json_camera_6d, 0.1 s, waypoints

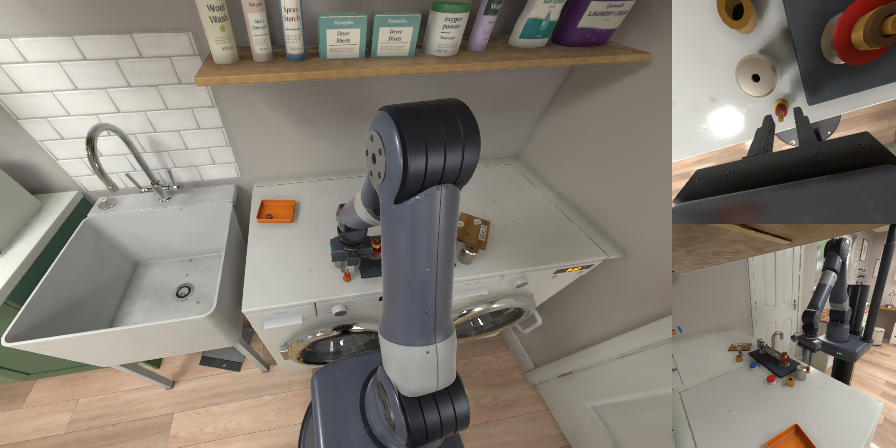R 41 131 764, 0 67 75, 99 -9 8, 29. Camera 722, 0 -67 -75
{"arm": {"position": [0.041, 0.131, 0.764], "rotation": [-0.121, -0.741, 0.660, 0.993, -0.088, 0.082], "gripper": 0.029}}

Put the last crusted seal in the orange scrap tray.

{"arm": {"position": [0.049, 0.111, 0.752], "rotation": [-0.121, -0.741, 0.661, 0.993, -0.088, 0.083], "gripper": 0.029}}
